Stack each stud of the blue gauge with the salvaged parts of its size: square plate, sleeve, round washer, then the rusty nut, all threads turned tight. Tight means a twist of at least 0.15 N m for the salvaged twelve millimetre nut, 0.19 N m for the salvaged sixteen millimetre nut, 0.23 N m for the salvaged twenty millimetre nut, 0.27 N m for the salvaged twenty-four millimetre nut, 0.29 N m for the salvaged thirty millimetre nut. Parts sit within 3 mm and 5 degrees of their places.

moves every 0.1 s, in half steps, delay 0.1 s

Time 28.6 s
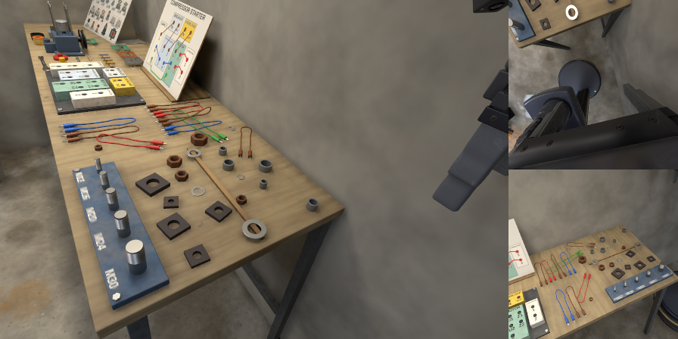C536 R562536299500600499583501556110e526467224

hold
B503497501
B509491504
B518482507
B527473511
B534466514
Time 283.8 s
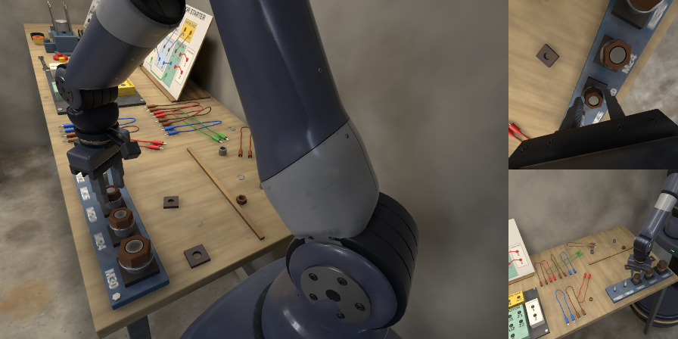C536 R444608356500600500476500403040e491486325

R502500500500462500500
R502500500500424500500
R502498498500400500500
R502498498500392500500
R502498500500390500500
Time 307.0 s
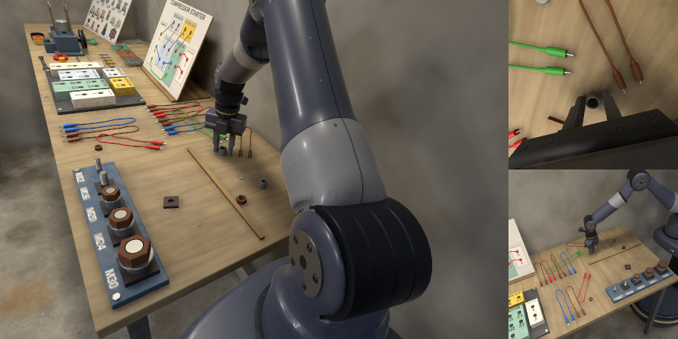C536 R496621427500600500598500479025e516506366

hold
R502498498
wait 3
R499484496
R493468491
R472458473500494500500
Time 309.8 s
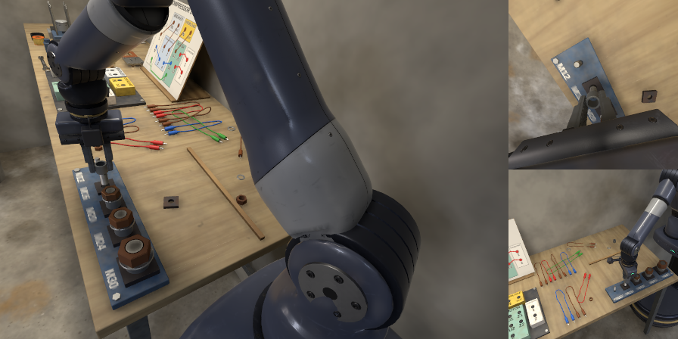C536 R434605371500600500591500542023e487493332

R502498498
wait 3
R504500501
R504502503
R504504503
R502506500
R502508498
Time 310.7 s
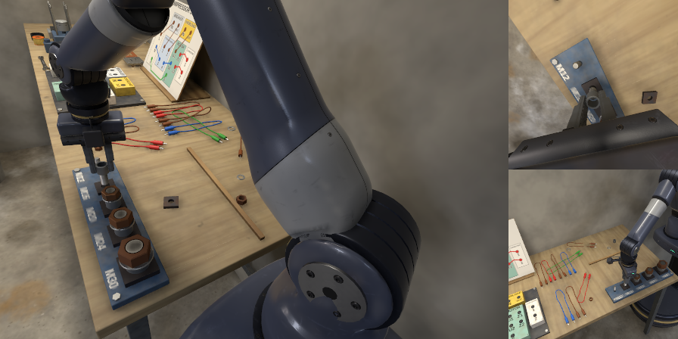C536 R434606371500600500591500542023e487493332

R502510498
R502510498
R502508500
R502506500
R502508500
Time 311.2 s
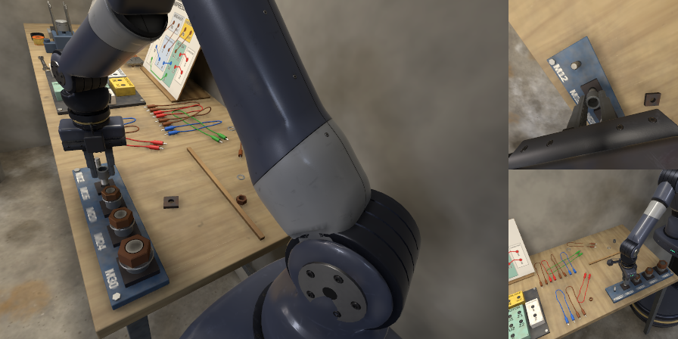C536 R434609371500600500591500542023e486494333

R502508500
R502508498
R502508498
R502510498
R502508500
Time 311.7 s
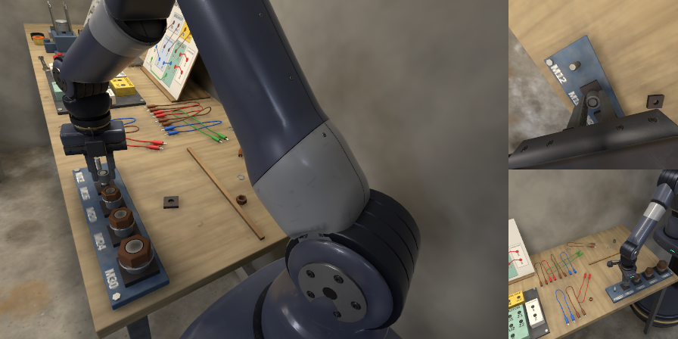C536 R434611371500600500591500542023e485496334

R502508500
R502508500
R502508500
R502508500
R502508498
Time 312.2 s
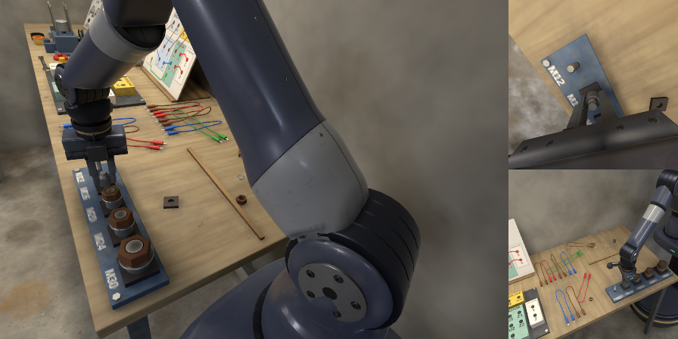C536 R434614371500600500591500542023e484497334

R502506498
hold
hold
R502500500500498500510
hold
hold
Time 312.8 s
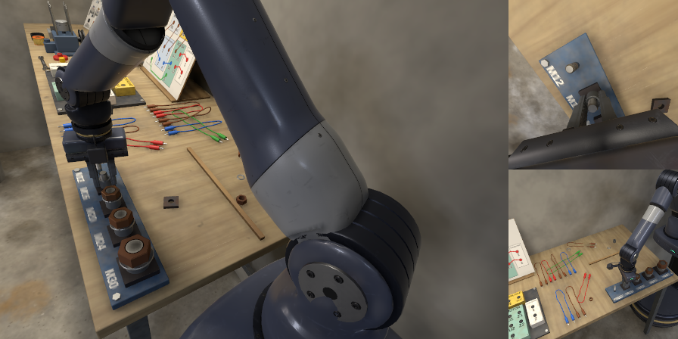C536 R434615371500600500590500543029e483498335

hold
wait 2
R502484498
R502468500
R507450505
R514442516500502500500
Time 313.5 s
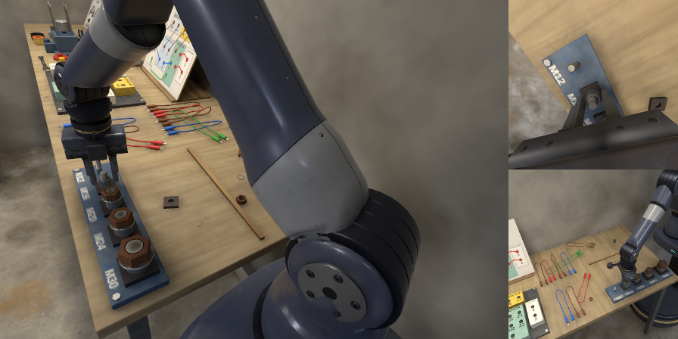C536 R434611371500600500590500543033e486495333

R532456541502510500500
R550476570504520503511
R562492586506528503500
R565498591508532501500
R565504591508534501500
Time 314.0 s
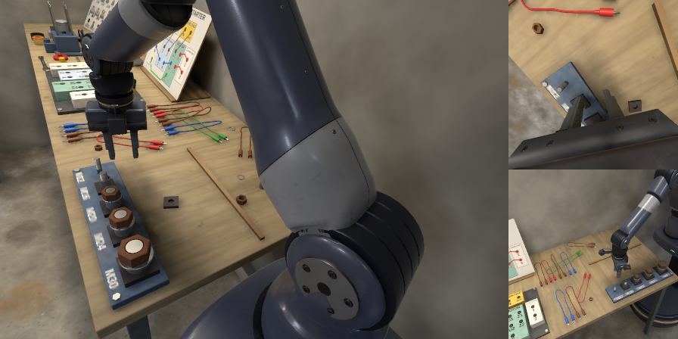C536 R445603388499600504596500527044e494492340

R563504591508534501500
R563504591508532501500
R565504591510532500500
R565504591510534500500
R565504591508534499500
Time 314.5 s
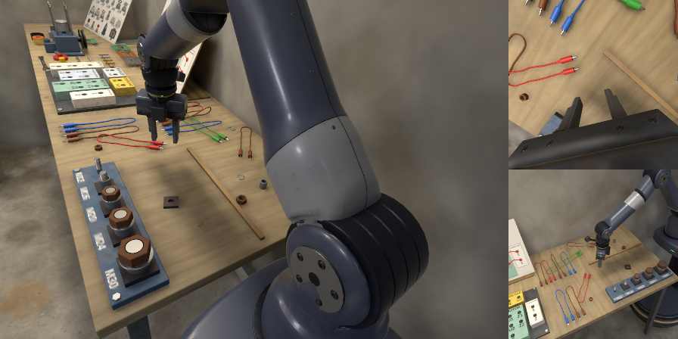C536 R462604413501599511600500495044e501497351

R565504589508534499500
R567504591508534499500
R567504589509532497500
R565504589509532497500
R565504589509534497500
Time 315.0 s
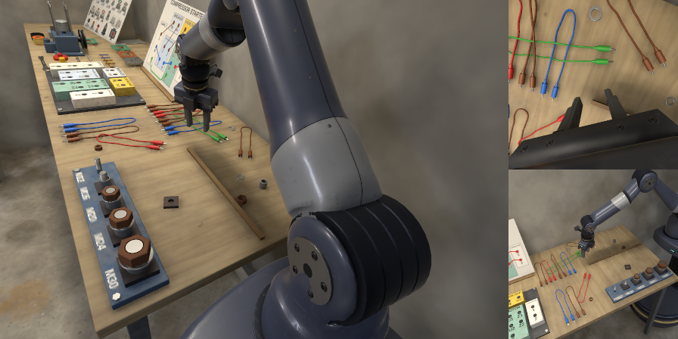C536 R480606438507598517593500465044e507507363

R565504589509534495500
R566506587509534495500
R564510585509534495500
R554516571507532495500
R541522553507530495500
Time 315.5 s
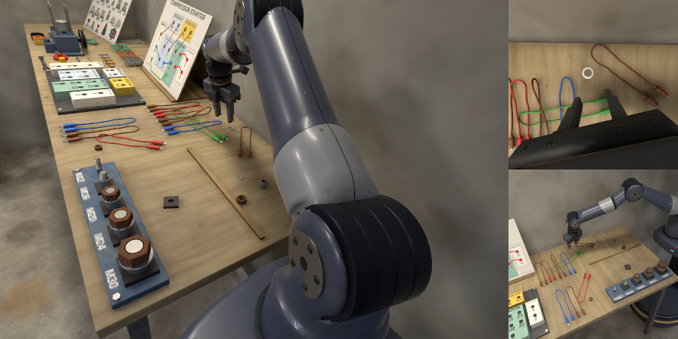C536 R497609462516597520577500436044e512525375

R526524530505524497500
R510520512504514499500
R504512503502506498500
R500502498
hold
